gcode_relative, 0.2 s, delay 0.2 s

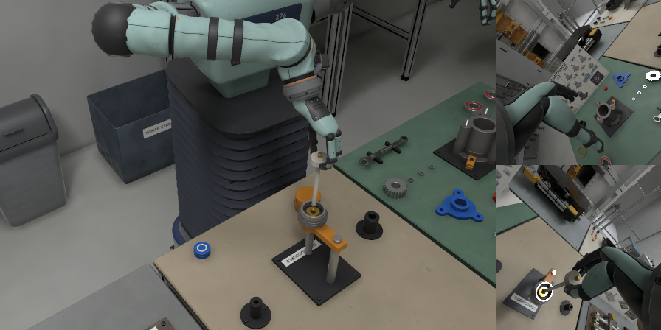R 551 -171 288, 0 0 -100, 100 0 0, 25, tips 13 20 104, 18 58 105, 3 58 105. L 372 389 351, 0 0 -100, -100 0 0, 81, tips 13 10 103, 18 -89 104, 3 -90 105. Base. Camera 1123 -684 925, -64 40 -66, 53 85 1

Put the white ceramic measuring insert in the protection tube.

T1 G91 G1 X0.0 Y0.6 Z-18.0 A-0.3 B-0.4 C0.0 S10.0
